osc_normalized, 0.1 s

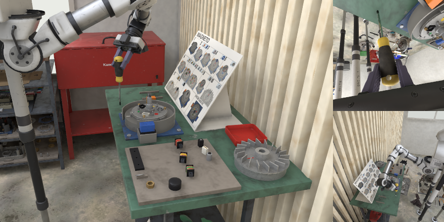R 461 279 160, -36 -63 -69, 87 -50 0, 32. Base. Camera 636 -888 519, 1 90 -43, 100 0 2

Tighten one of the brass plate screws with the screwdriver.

[0.000, -0.002, 0.000, 0.094, -0.057, 0.002, 0.55, 0.000, 0.000, 0.000]
